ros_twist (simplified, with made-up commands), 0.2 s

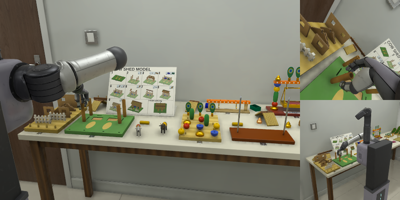R 518 -27 881, 0 1 -100, 100 0 0, 30, tips 13 18 104, 20 61 105, 6 61 105, -8 34 55. Base. Camera -567 -608 1296, 93 19 -32, 19 -98 -3

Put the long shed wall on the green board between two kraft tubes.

twist: {linear: {x: 0.017, y: 0.011, z: 0.114}, angular: {x: 0.00, y: 0.00, z: 0.00}}
gripper: {position: 0.030}
thumb: {thumb_x: 0.000, thumb_y: 0.000, thumb_z: 0.000}
index: {index_x: 0.000, index_y: 0.000, index_z: 0.000}
middle: {middle_x: 0.000, middle_y: 0.000, middle_z: 0.000}
ring: {ring_x: 0.000, ring_y: 0.000, ring_z: 0.000}
cmd_vel: {linear: {x: 0.000, y: 0.000}, angular: {z: 0.00}}
